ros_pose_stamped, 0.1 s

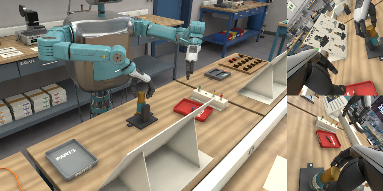R 554 -52 137, 0 0 -100, 52 85 0, 39, tips 15 20 124, 24 74 125, 6 74 125. L 610 175 208, 0 0 -100, -71 71 0, 20, tips 15 -22 124, 15 -72 126, 7 -43 74. Base. Camera 1331 -608 660, -71 52 -48, 57 82 3
right_pose: {position: {x: 0.5539, y: -0.0524, z: 0.1374}, orientation: {x: -0.271, y: -0.963, z: 0.002, w: 0.001}}
right_gripper: {position: 0.0392}
right_thumb: {thumb_x: 0.0149, thumb_y: 0.0196, thumb_z: 0.1241}
right_index: {index_x: 0.0237, index_y: 0.0740, index_z: 0.1252}
right_middle: {middle_x: 0.0059, middle_y: 0.0735, middle_z: 0.1255}
left_pose: {position: {x: 0.6095, y: 0.1754, z: 0.2084}, orientation: {x: -0.383, y: 0.924, z: 0.001, w: 0.000}}
left_gripper: {position: 0.0201}
left_thumb: {thumb_x: 0.0148, thumb_y: -0.0223, thumb_z: 0.1242}
left_index: {index_x: 0.0148, index_y: -0.0715, index_z: 0.1257}
left_middle: {middle_x: 0.0067, middle_y: -0.0434, middle_z: 0.0736}
base: {forward: 0.0000, left: 0.0000, turn_left: 0.000}

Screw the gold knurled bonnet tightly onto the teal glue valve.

right_pose: {position: {x: 0.5540, y: -0.0527, z: 0.1375}, orientation: {x: -0.271, y: -0.963, z: 0.002, w: 0.001}}
right_gripper: {position: 0.0299}
right_thumb: {thumb_x: 0.0149, thumb_y: 0.0242, thumb_z: 0.1241}
right_index: {index_x: 0.0237, index_y: 0.0693, index_z: 0.1252}
right_middle: {middle_x: 0.0060, middle_y: 0.0690, middle_z: 0.1255}
left_pose: {position: {x: 0.6094, y: 0.1753, z: 0.2084}, orientation: {x: -0.383, y: 0.924, z: 0.001, w: 0.000}}
left_gripper: {position: 0.0204}
left_thumb: {thumb_x: 0.0147, thumb_y: -0.0224, thumb_z: 0.1242}
left_index: {index_x: 0.0148, index_y: -0.0713, index_z: 0.1257}
left_middle: {middle_x: 0.0066, middle_y: -0.0435, middle_z: 0.0736}
base: {forward: 0.0001, left: 0.0001, turn_left: 0.000}
